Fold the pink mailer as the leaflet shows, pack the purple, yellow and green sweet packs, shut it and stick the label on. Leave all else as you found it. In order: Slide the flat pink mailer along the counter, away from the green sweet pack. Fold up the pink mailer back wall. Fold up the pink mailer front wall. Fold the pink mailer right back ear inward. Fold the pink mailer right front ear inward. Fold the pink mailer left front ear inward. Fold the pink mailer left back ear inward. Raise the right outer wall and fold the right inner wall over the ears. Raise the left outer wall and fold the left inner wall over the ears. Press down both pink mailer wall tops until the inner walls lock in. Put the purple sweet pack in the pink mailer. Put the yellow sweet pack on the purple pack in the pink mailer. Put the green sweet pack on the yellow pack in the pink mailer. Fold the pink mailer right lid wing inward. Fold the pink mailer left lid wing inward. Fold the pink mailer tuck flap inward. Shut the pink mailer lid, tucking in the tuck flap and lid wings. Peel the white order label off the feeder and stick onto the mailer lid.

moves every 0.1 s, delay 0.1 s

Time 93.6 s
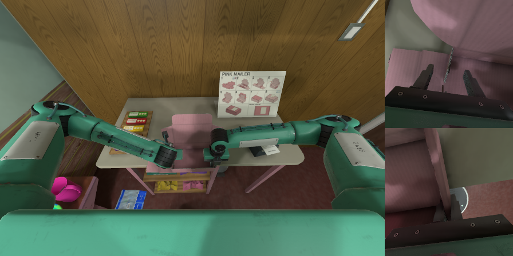C550 R525659321501600495600499503008e614582315 L472655336499586552600500503064e388573322 E500550

L499480502498500500500
L496466502496499499500e488475498
L486465494495499494500e468475485
L475476484494500488500e450482468
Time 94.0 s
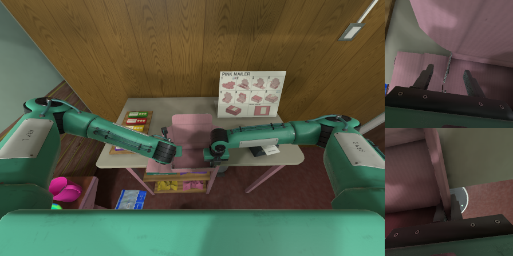C550 R525659321501600495600499503008e614582315 L472648337499587549600499503064e386568322 E500550

L467488476493501485500
L465496473494502483500
L463500471494502482500
L460504472495501483500
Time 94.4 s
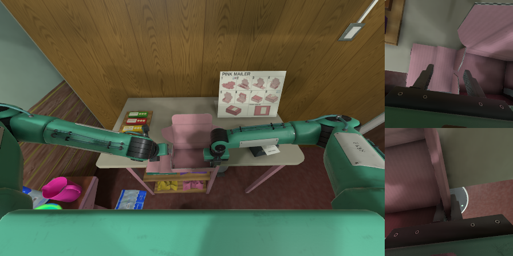C550 R525659321501600495600499503008e614582315 L458641327520589540597477503064e356564296 E500550

L456510476498500487500
L453517481501499490500e465497424
L452523485503498493500e475496432
L452525488505498495500
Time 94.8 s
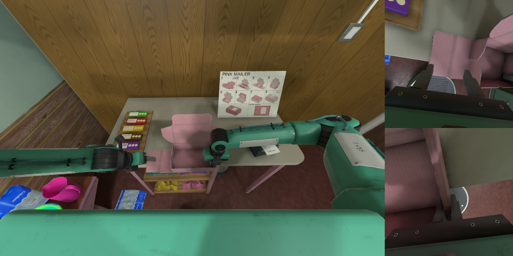C550 R526659321501600495600499503008e615582316 L443645319535586538592461504064e342563271 E500550

L452526488505498496500
L458528489505498496500
L477532495503498496500
L499536501501499496500
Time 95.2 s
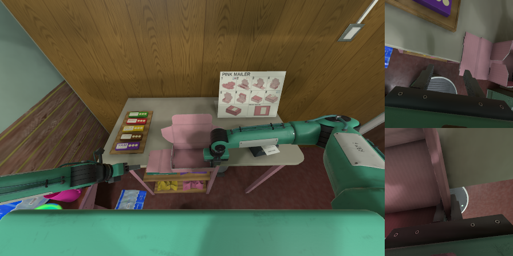C550 R526659322501600495600499503008e614582316 L423657315540580545588454504064e336562248 E500550

L513538505500500495500
L516534504500500496500
L511521501501500497500
L504506500501500499500
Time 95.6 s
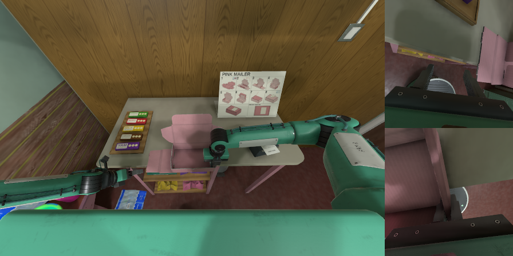C550 R525659321501600495600499503008e614582315 L425672316545577546585448504064e338570257 E500550

hold
hold
L501499499
hold
L507495499
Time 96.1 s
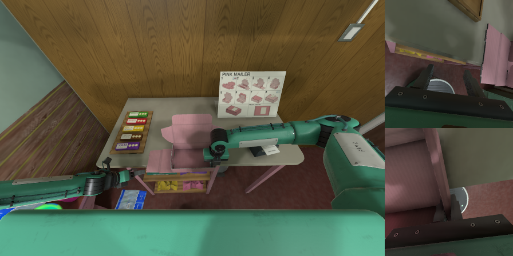C550 R525659322501600495600499503008e614582316 L426674317546576547585447503064e339572257 E500550

L515489499
L518479500499500500500
L513470500498501500500
L511464501497502501500
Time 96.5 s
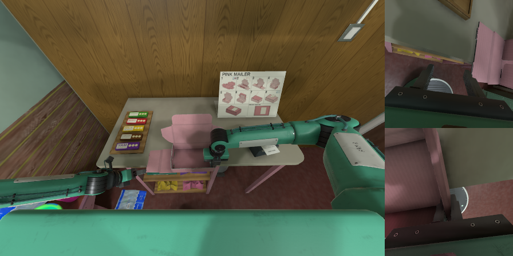C550 R526659322501600495600499502008e615582315 L431668317545576546585447504063e339569258 E500550

L516461501496503502500
L522461501494504502500
L527462501492505501500
L531467502490506501500
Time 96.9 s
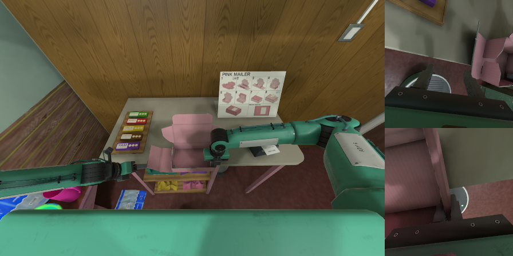C550 R526659322501600495600499502008e615582316 L436654317545580540586449504064e338564260 E500550

L535471502488507501500
L540477502486508501500
L544483502486508501500
L545493502486507501500
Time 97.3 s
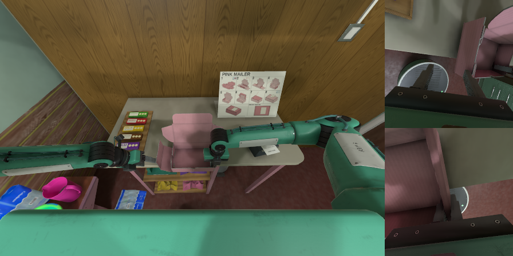C550 R526659322501600495600499502008e615582316 L449643317547586521587451504064e343560275 E500550

L543502502487506501500
L540509502490505500500
L536513501494503499500
L526512500497502498500e521509525
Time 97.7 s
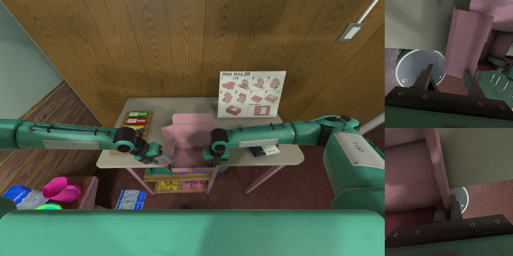C550 R525659321501600495600499502008e614582315 L466642318547588501588453504064e356559297 E500550

L512506499e510502512
Le503501503
hold
L500500499
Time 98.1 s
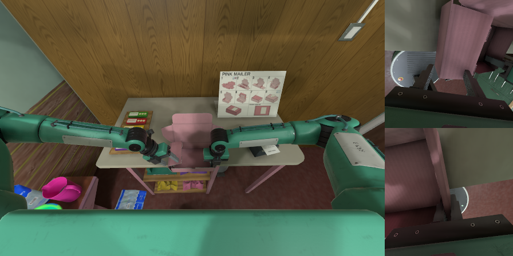C550 R525659321501600495600499502008e614582315 L473645318549587497587452504064e362561304 E500550

L500500499500500500484
L504501500500500497500
L508502500501500491500
L508502500501500491500
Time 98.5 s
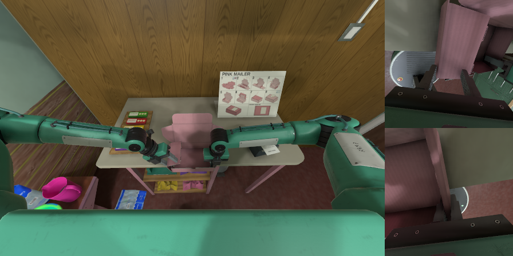C550 R525659321501600495600499502008e614582315 L473645318550586498587450504048e361562303 E500550

L504501499
hold
hold
L501500499
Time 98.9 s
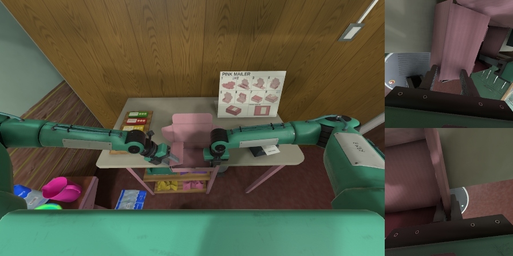C550 R525659321501600495600499502008e614582315 L475646318557582498582443503048e360564302 E500550

L503502500500500503500
L505504501499501507500
L505505501499501512500
L503506501500500515500e525493525
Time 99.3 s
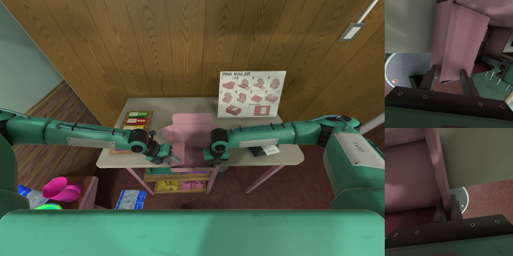C550 R525659322501600495600499502008e614582315 L476647319552586497586448503048e363564304 E500550

L502508500500500515500e527493525
L502509500500500515500e528492525
L501510499499500516500
L501510499499500515500
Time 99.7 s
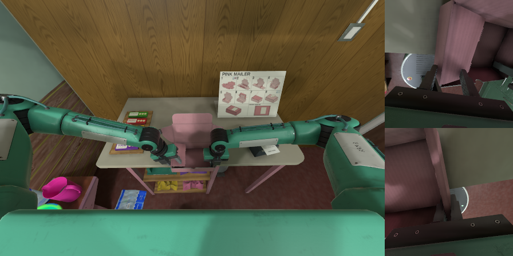C550 R525659321501600495600499502008e614582315 L477650319532595497595468503048e373561314 E500550

L501507499499500510500
hold
hold
hold
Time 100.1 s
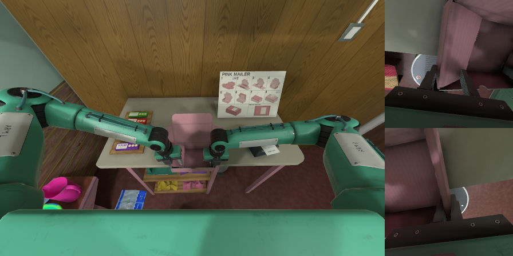C550 R525659321501600495600499502008e614582315 L477652319521598496598479503048e381560320 E500550

L498505498500500506500
L497510498500500512500
L494513498499500515500
L492513498499500514500
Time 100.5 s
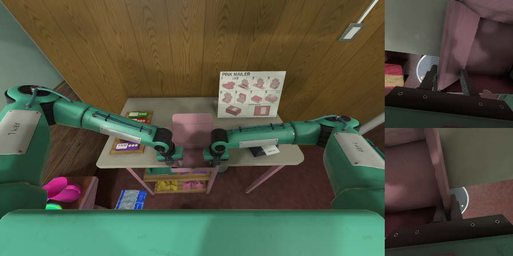C550 R525659321501600495600499502008e614582315 L476655319510599497599490503048e385560323 E500550

L493508499500500509500
hold
hold
L499500499
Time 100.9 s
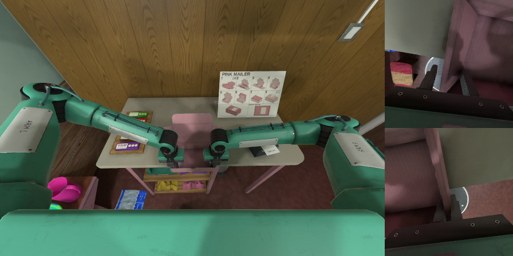C550 R525659321501600495600499502008e614582315 L474658319500600496600500503048e391560326 E500550

L499501499
L495503499
L492506499
L493505498e498499499
